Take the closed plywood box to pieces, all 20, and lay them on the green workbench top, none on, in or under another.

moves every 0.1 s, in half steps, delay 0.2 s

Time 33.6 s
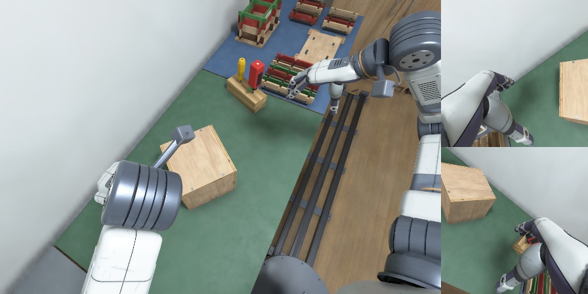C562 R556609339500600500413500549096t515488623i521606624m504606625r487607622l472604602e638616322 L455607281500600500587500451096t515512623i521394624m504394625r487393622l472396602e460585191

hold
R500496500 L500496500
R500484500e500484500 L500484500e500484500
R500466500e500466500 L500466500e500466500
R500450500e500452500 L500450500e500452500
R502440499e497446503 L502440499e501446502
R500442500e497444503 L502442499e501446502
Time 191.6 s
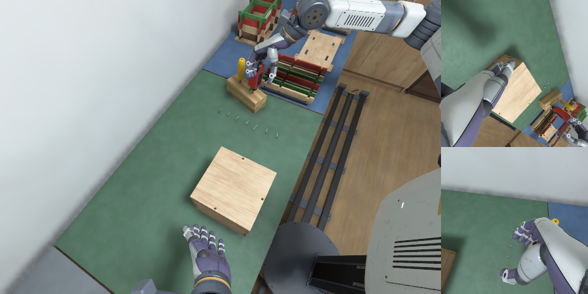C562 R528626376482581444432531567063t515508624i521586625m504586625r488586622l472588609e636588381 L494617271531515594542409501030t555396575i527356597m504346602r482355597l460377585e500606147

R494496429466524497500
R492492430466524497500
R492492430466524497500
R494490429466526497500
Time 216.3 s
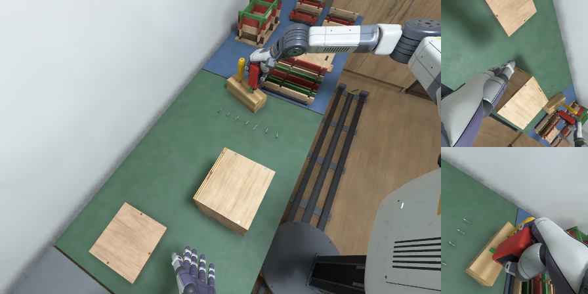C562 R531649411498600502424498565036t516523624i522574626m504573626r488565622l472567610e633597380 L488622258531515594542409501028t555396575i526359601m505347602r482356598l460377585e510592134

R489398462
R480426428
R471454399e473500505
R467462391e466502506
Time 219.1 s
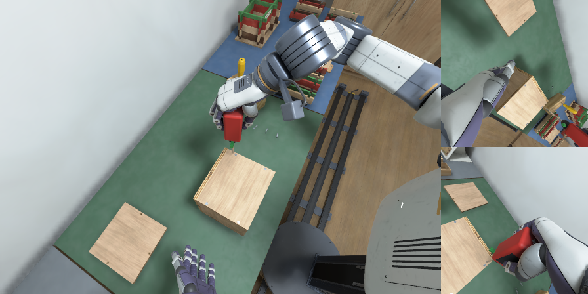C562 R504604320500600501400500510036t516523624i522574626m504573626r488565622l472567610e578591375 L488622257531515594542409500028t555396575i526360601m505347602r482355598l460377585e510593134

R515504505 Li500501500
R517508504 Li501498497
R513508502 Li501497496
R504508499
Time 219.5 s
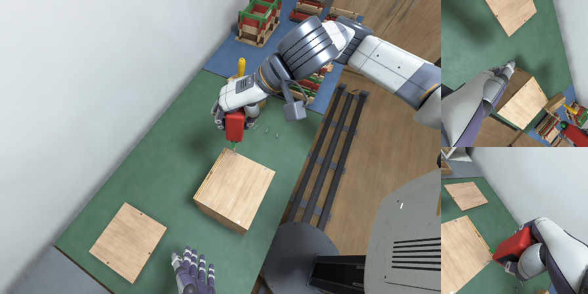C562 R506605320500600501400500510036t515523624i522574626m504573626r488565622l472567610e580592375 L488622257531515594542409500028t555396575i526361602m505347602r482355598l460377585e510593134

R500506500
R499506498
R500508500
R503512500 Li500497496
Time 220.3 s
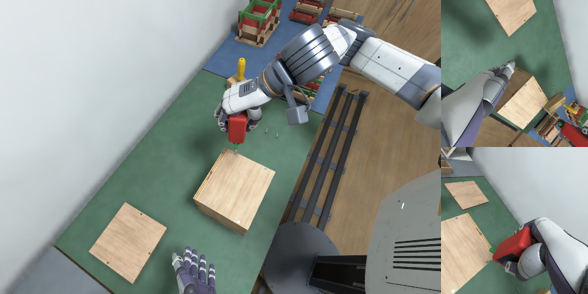C562 R507607320499600501400499510036t515523624i522574626m504573625r488565622l472567610e581594376 L489622257531515594542409500028t555396575i526360601m505347602r482355598l460377585e510592134

R500528503
Rt497540484i500474493m501489497
hold
hold
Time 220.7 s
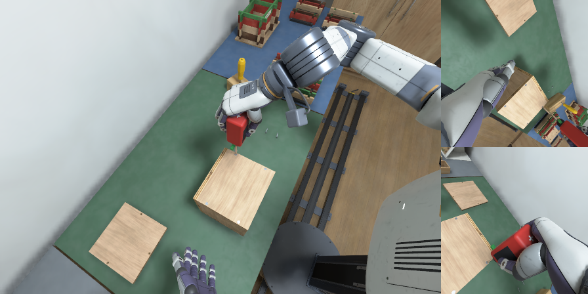C562 R507608320498600500401498511033t527523624i520574625m503568624r488565622l472567610e582594376 L489622257531515594542409500028t555396575i526360601m505347602r482356598l460377585e510592134

hold
R498526504
hold
R498524504
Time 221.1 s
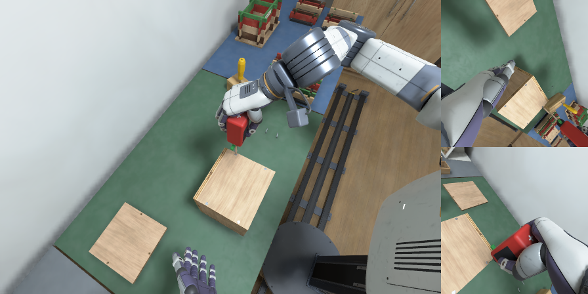C562 R507608320498600500401498511034t527523624i520574625m504568624r488565622l472567610e582594376 L489622257531515594542409500028t555396575i526360601m505347602r482355598l460377585e510593134

hold
hold
hold
R500526503
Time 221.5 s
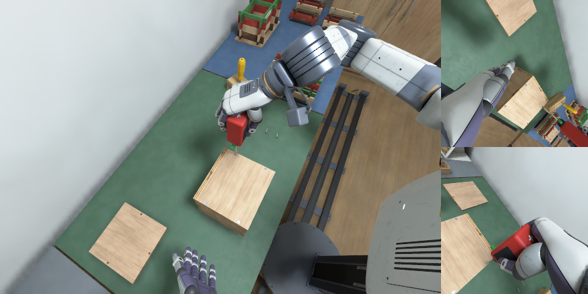C562 R507608320498600500401498510034t527523624i520574625m504568624r488565622l472567610e581594376 L489622257531515594542409500028t555396575i526360601m505347602r482355598l460377585e510593134

hold
hold
hold
hold
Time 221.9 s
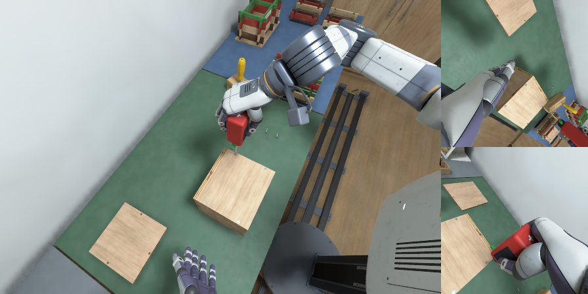C562 R507607320498600500401498510034t527523624i520574625m504568624r488565622l472567610e581594376 L489622257531515594542409500028t555396575i526360601m505347602r482356598l460377585e510593134

R498526504
R498526504
R498526504
R500526503
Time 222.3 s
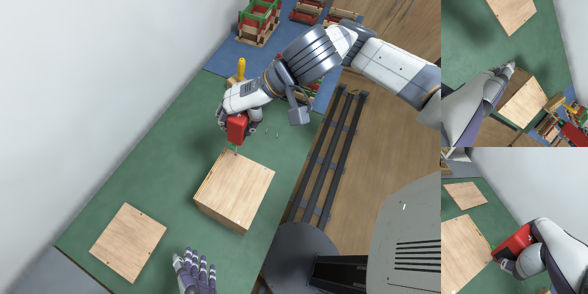C562 R507607320498600500401498510034t527523624i520574625m504568624r488565622l472567610e581594376 L489622257531515594542409500028t555396575i526359601m505347602r482355598l460377585e510593134

R500524503
hold
R498524504
Li500501500
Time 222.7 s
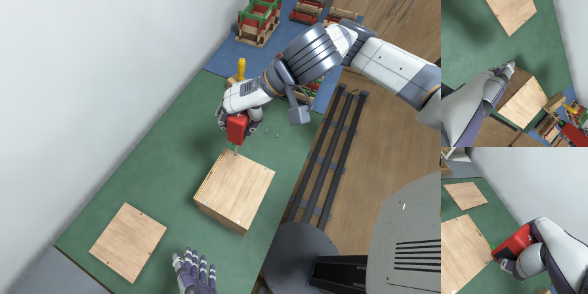C562 R507606320498600500401498510034t527523624i520574625m504568624r488565622l472567610e581594376 L489622257531515594542409500028t555396575i526359601m505347602r482355598l460377585e510593134

R498524504 Li500497496
hold
R498524504
R498524504
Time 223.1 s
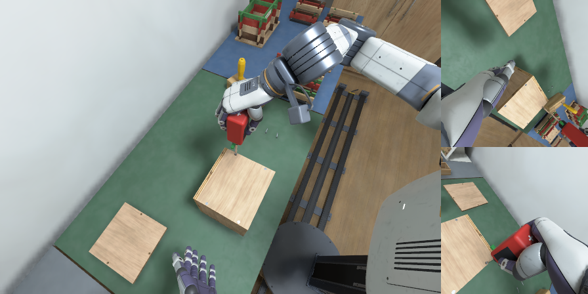C562 R507606320498600500401498510034t526523624i520574625m504569624r488565622l472567610e581593376 L489622257531515594542409500028t555396575i526360601m505347602r482355598l460377585e510593134

R498524504
R500524503
R500524503 Li500501500
R500524503 Li501497496
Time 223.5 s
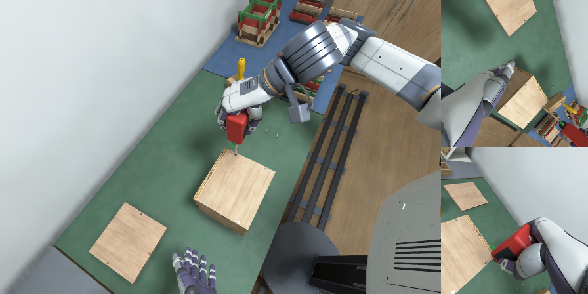C562 R507606320498600500401498510034t526523624i521574625m504569625r488565622l472567610e581593376 L489622257531515594542409500028t555396575i526359601m505347602r482356598l460377585e510593134

R498524504
R498522504
hold
hold
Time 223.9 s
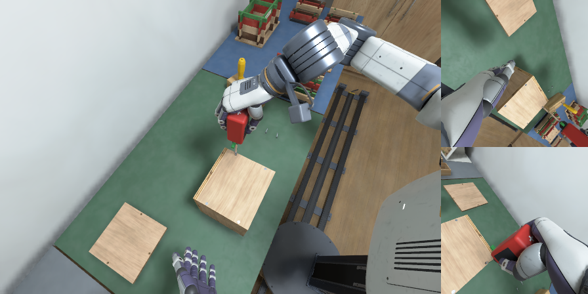C562 R507605320498600500401498510034t525523624i521574625m504569625r488565622l472567610e581593376 L489622257531515594542409500028t555396575i527359601m505347602r482355598l460377585e510593134

R500524503 Li500501500
R500524503 Li500497496
hold
R498522504
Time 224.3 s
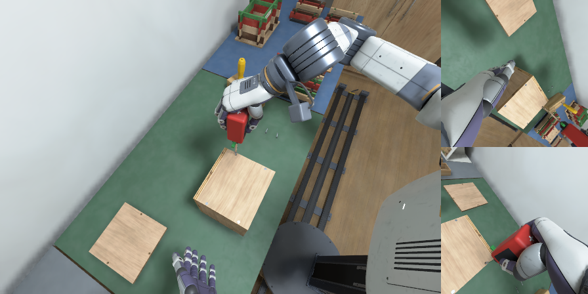C562 R507605320498600501401498510035t523523624i521574626m504570625r488565622l472567610e581593376 L489622257531515594542409500028t555396575i526361602m505347602r482355598l460377585e510593134

R500512503
R500504503 Li500501500
R497500503 Li500497496
R495500504
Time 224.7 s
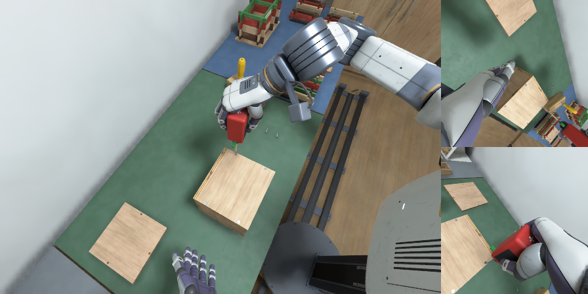C562 R507605320499600501400499510035t522523624i521575626m504571625r488565622l472567610e580592376 L488622257531515594542409500028t555396575i526360601m505347602r482355598l460377585e510593134

R497498500
R502498496
R503498495t502539484m500486495 Li500501500
R506498498
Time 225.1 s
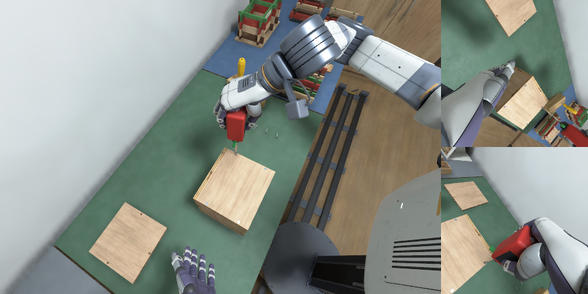C562 R507604320500600500400500510035t519523624i522575626m504572626r488565622l472567610e580592375 L488622257531515594542409500029t555396575i526359600m505347602r482355598l460377585e510593134

R504496502 Li501497496
R502496506t504539484
R498494504
R496494501
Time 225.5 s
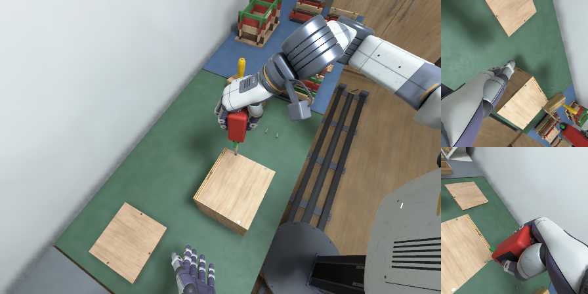C562 R507604320500600501400500509035t519523624i522575626m504572626r488565622l472567610e580592376 L488622257531515594542409500028t555396575i526360602m505347602r482355598l460377585e510593134

hold
R496496495 Li500497496
R500496494
R505496496
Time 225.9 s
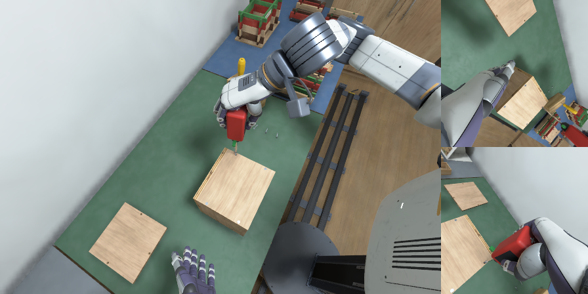C562 R506604320500600501400500509035t520523624i522575626m504572626r488565622l472567610e580592375 L488622257531515594542409500028t555396575i527360601m505347602r482355598l460377585e510593134

R504494499t504539483
R503490503
R500486503
R498482501
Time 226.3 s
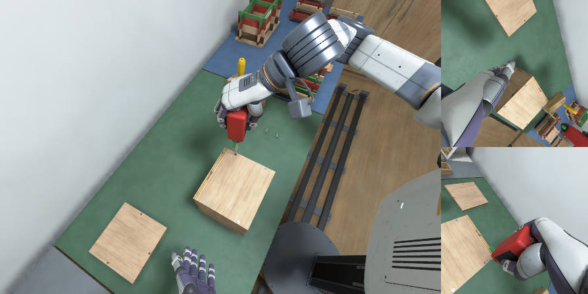C562 R507603320500600501400500510035t522523624i522575626m504571625r488565622l472567610e579591375 L488622257531515594542409500028t555396575i526360601m505347602r482355598l460377585e510593134

R499478498
R503476500
R512478508
R519480516
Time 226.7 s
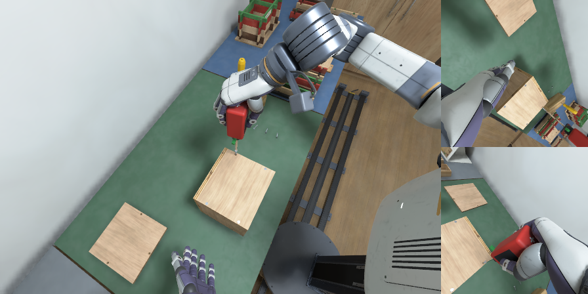C562 R507599320500600501400500509035t523523624i522575626m504571625r488565622l472567610e578589375 L488622257531515594542409500028t555396575i526360601m505347602r482355598l460377585e510593134

R517486514
hold
hold
hold
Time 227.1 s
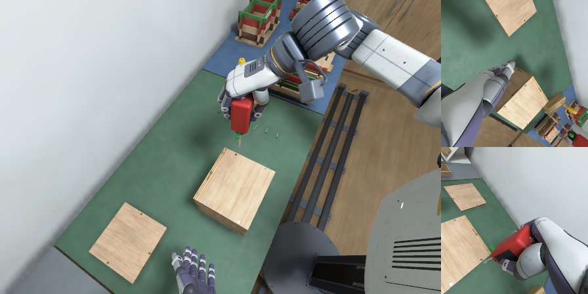C562 R510597323500600500400500510035t523523624i522575626m504571625r488565622l472567610e581588376 L488622258531515594542409500028t555396575i526360601m505347602r482355598l460377585e510593134

hold
hold
R511496519
R525496542
